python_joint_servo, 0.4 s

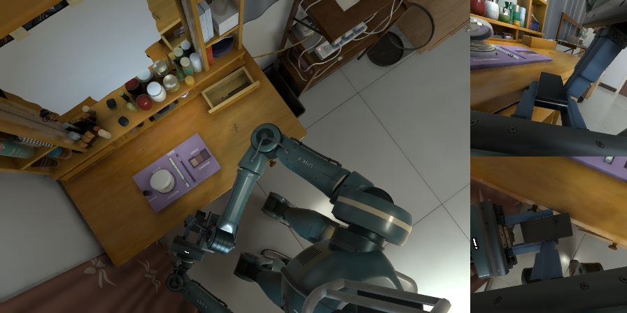R joints 67 16 -90 108 -128 89 86, 389 16 20, 27 4 -96, 11 -99 -1, 0. L joints 8 10 -13 81 -79 73 -93, 420 14 -3, 9 -100 -2, -100 -9 1, 33. Torso joints 315. Base. Camera 359 -130 1097, 4 -10 -99, -91 -43 1
right.servo_j([1.173, 0.271, -1.573, 1.885, -2.239, 1.559, 1.503])
right.gripper.move(0.000)
left.servo_j([0.133, 0.166, -0.230, 1.408, -1.377, 1.282, -1.623])
left.gripper.move(0.033)
torso.move(0.315)
base.move(0.000, 0.000, 0.000)

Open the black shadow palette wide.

right.servo_j([1.188, 0.278, -1.562, 1.865, -2.254, 1.554, 1.489])
left.servo_j([0.148, 0.148, -0.231, 1.395, -1.391, 1.241, -1.620])
left.gripper.move(0.000)
